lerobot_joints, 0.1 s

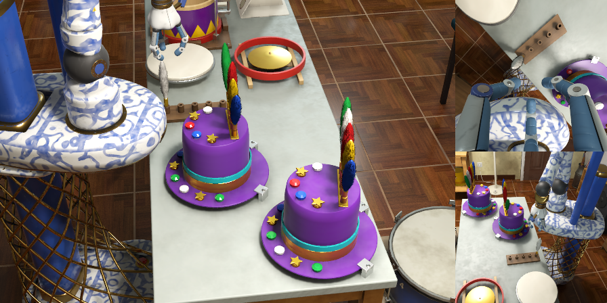R joints -57 3 9 134 0 42 118, 181 280 258, 0 2 -100, 62 -78 -1, 41, tips 0 -28 146, 25 14 146, -25 14 146. Torso joints 586. Base. Camera 685 -1323 1260, -16 75 -64, 98 19 -2
{"j1.pos": -57.0, "j2.pos": 2.9, "j3.pos": 9.4, "j4.pos": 134.0, "j5.pos": 0.1, "j6.pos": 42.4, "j7.pos": 117.8, "grip.pos": 29, "thumb_x.pos": 0.0, "thumb_y.pos": -28.4, "thumb_z.pos": 146.1, "index_x.pos": 25.0, "index_y.pos": 14.4, "index_z.pos": 146.2, "middle_x.pos": -24.6, "middle_y.pos": 14.1, "middle_z.pos": 146.3, "t1.pos": 586.2, "forward.pos": 0.0, "left.pos": 0.0, "turn_left.pos": 0.0}

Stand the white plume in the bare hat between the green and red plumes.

{"j1.pos": -59.9, "j2.pos": 8.0, "j3.pos": 12.1, "j4.pos": 131.9, "j5.pos": -1.9, "j6.pos": 40.0, "j7.pos": 119.3, "grip.pos": 29, "thumb_x.pos": 0.0, "thumb_y.pos": -27.6, "thumb_z.pos": 146.1, "index_x.pos": 24.6, "index_y.pos": 14.1, "index_z.pos": 146.1, "middle_x.pos": -23.9, "middle_y.pos": 13.6, "middle_z.pos": 146.2, "t1.pos": 586.2, "forward.pos": 0.0, "left.pos": 0.1, "turn_left.pos": 0.0}
